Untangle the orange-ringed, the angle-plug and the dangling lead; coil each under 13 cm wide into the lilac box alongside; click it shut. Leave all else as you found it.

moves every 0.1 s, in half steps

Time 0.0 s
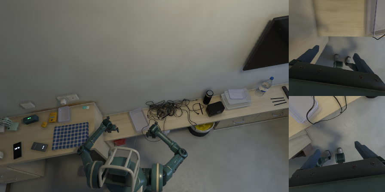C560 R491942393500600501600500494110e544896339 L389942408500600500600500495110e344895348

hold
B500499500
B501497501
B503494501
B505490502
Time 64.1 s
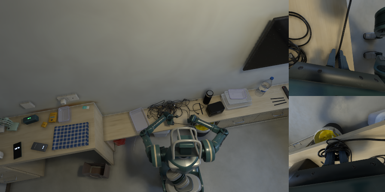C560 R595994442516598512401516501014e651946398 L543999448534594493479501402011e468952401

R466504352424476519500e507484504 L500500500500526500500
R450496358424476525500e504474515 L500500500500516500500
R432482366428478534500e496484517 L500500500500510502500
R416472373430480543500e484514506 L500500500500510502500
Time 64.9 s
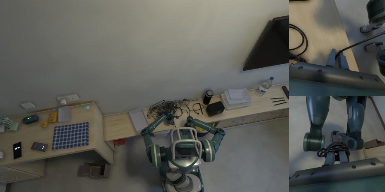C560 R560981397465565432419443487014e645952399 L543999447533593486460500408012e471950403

R366402482475512588500e457562473 L497500505488502472500
R372390510488524592500 L496498507479498452500
R387386543502536587500 L494500507479494452500
R402382567511544581500 L496502507486492464500
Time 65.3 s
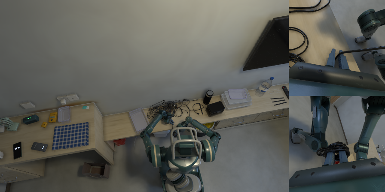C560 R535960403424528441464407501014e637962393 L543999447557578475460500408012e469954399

R420382592521554573500 L499504506492490482500
R442388613530562563500 L499506504498490493500
R466404632535570550500e479520483 L502504500500490500500
R486420645538576538500 L502504500500488500500
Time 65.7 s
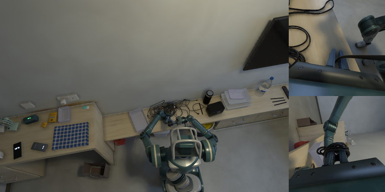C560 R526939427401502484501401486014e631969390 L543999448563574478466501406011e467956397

R506444654538580522500 L502502500500488500500
R522462657537582509500 L500502500500488500500
R536484649535578498500 L500502498500484500500
R545502636531572491500 L500500500500476500500
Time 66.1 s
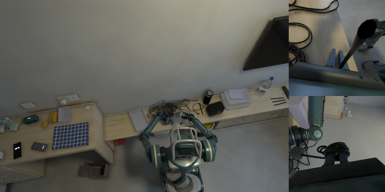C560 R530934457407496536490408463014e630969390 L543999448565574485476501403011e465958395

R553520628527570482500e461526484 L500500500500472500500
R565536625524572471500e427544472 L500500498500470500500
R577558615518572461500e414546465 L500504498500470500500
R593576603510572451500e418536466 L500504498500468500500
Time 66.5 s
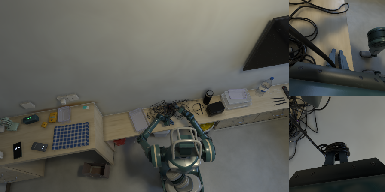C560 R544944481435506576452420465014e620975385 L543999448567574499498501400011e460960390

R607590585502568439500e427526470 L501506496498470510500
R617602559490562430500 L499508496496474534500
R607588536486550439500 L497508495495480546500
R568546518492528463500 L497506497498488533500
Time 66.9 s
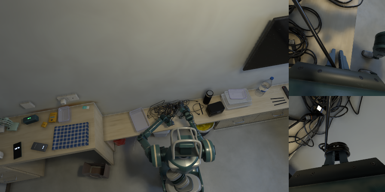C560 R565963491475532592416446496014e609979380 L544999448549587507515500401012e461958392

hold
hold
L495504495
R505496505503502497500
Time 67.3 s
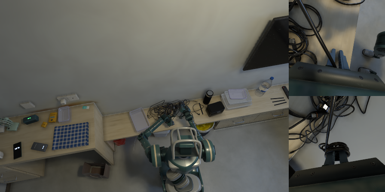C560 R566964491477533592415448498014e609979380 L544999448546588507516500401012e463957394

hold
hold
hold
hold
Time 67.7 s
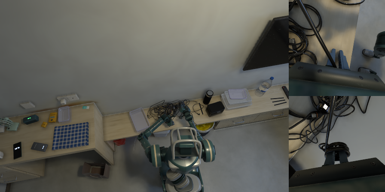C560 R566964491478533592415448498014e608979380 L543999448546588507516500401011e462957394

hold
hold
hold
hold
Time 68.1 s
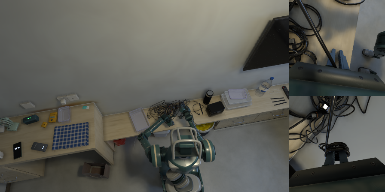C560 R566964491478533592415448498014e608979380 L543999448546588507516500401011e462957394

hold
R553538492482514471500e508500502 L495506497499500514500
R601580475459526447500e516498502 L495506497495500528500
R622598447443526437500e526498502 L497504497499508522500
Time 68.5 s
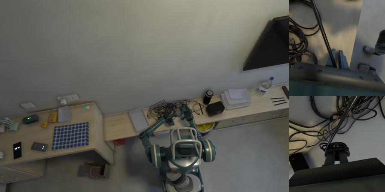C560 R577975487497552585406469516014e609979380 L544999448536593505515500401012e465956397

R612588420436516443500e532496504 L493504496500518510500
R597576396427506454500e533496502 L491504496501526502500
R578564381422500465500 L492502498502528499500
R551542401439496479500 L490502498500522498500
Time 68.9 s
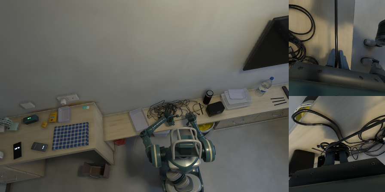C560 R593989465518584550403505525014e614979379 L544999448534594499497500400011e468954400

R529522431459494490500 L487502501500516498500
R517514448468494494500 L489500502500512498500
R513510454472496495500 L491500504500510498500
R511510453474494496500 L491500502500510500500
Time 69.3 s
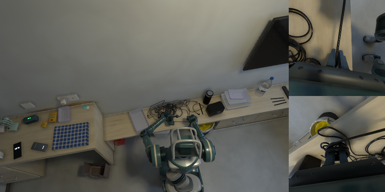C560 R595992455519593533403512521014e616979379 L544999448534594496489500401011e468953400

R505508454474492498500e572472526 L493500502500510500500
R501510447469492501500e639428556 L494500501500512500500
R503510435465492502500e640410560 L496500501500514500500
R502510424460494505500e597422542 L496500501502516500500
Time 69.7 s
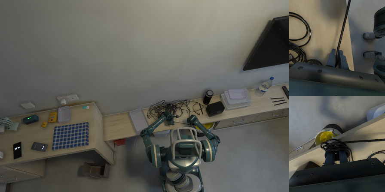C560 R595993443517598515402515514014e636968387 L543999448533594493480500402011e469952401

R496508423459492507500e559444527 L496500501500516500500
R486504412453490509500e540454522 L496498501500516500500
R468500385440488516500e528462519 L498498501500514500500
R448490368430486526500e520468519 L498500501500512500500
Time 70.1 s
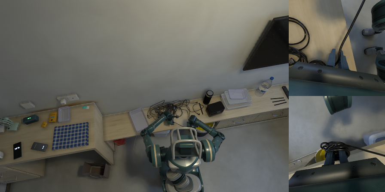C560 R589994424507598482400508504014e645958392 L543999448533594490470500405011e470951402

R428480365428484536500e511472521 L498500501500510500500
R410466378430486545500e503474523 L498500501500510500500
R393450390433490556500e497480522 L500498502500510500500
R380436409441496566500e485504511 L500500502500510500500
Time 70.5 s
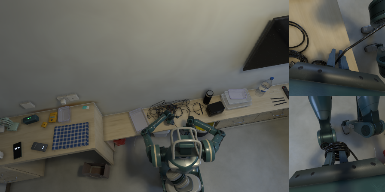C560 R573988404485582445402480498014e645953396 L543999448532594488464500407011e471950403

R372420434449504574500e471532493 L500500502500508498500
R371408465462512581500e463546481 L497498503494506484500
R372396494475522585500e456556471 L497496505483502459500
R379388522488532584500e455558466 L494500507478498447500
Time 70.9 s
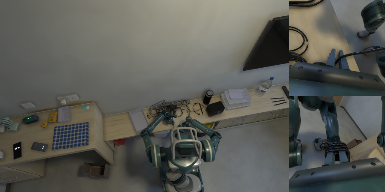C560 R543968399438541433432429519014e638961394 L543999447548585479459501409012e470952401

R394382548501540581500 L496502507482494456500
R412380573513550573500 L498502508488492474500
R433384599519560564500 L499504504493490488500
R457396619524566553500 L500506502497490495500
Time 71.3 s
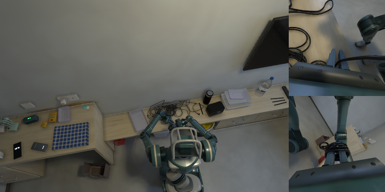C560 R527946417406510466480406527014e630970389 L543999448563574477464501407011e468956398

R477410636529572542500 L500506500498490500500
R498428644532576528500e489508493 L500504500498490500500
R515448652533580516500e497500497 L500504500500488500500
R531468654532580506500e500498502 L500506498500484500500
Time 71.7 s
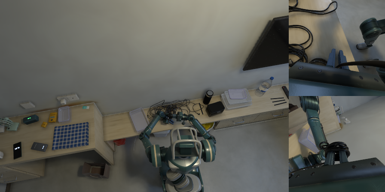C560 R528935447402497519505401509014e627972387 L543998448565574482472501404011e466957396

R544488649530578497500e492502500 L501510496498478501500
R554506641526578488500e471516493 L501514494498472501500
R567522633524576477500e439530479 L500516492500470500500e470516470
R579534626520574468500e418534474 L499522487502470500500
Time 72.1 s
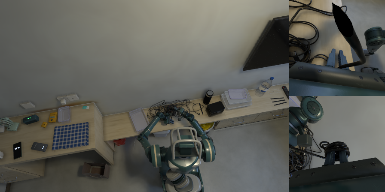C560 R538942473423503564493400497014e621975385 L543996450567574493492498400011e462958394

R597552618515574456500e414528473 L498526483504470501500
R614568606509574445500e440514485 L499530479507470506500
R633580588502568433500e470504497 L496534474506476528500
R620586556489554436500e494498507 L497520485509480541500
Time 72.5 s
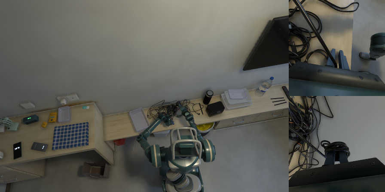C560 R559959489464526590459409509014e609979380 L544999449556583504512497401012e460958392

R582554528491536459500e497500503 L494512492504488534500
R539516516497516479500
hold
R516492512504502491500
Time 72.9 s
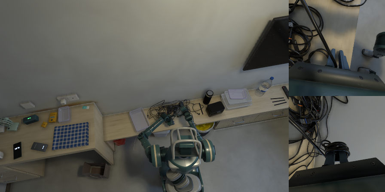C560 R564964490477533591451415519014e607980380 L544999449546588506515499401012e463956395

L490510489502498499500
hold
hold
R564538499483514467500 L490512489499498514500
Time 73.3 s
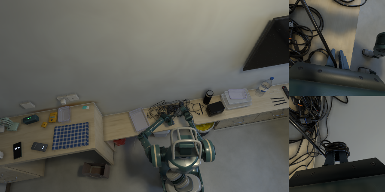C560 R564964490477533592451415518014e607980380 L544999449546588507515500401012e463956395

R612580480463528442500 L490514489497500528500
R633596452446526433500e532494504 L492512492499508522500
R617590423434516441500e530494503 L489508493501516506500
R601578397425506451500e534494504 L487506495502524500503
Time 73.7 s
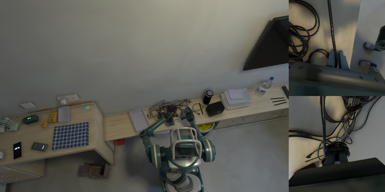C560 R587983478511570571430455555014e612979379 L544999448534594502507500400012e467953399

R578566381423498463500e531496501 L490502498502528499500
R548544403440496477500 L494500499502522499500
R524524436460494488500 L496500499500512498500
R509514455472494495500 L498500500500508498500
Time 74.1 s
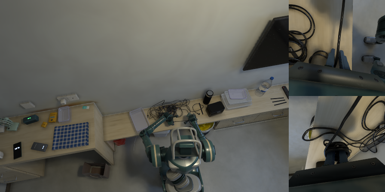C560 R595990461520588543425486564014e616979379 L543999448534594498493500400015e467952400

R506510460476496498500 L498500501500508498500
R504510460478496499500 L498500501500508498500
R504510460478496499500 L500500500500508500500
R497506468482494500500e534488512 L500498500500508500500
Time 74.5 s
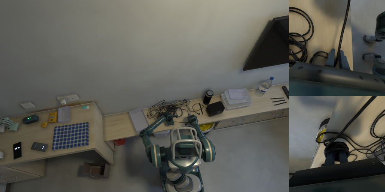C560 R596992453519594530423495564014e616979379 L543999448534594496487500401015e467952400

R496506466480494499500e605450542 L500498500500508500500
R500508442469494501500e639420556 L500500500500514500500
R499516411453492505500e621410552 L500500500500520500500
R491514393444490511500e585422539 L500500500500522500500
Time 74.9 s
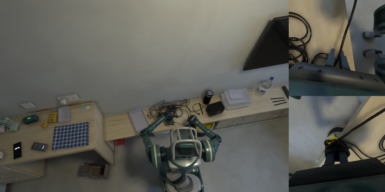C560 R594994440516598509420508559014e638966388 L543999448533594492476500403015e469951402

R474506378434490517500e553442529 L500498500500518500500
R454496366428488524500e526464521 L500500500500514500500
R432484364427486532500e510474519 L500500500500510500500
R416472371429486540500e503478521 L500500500500510500500
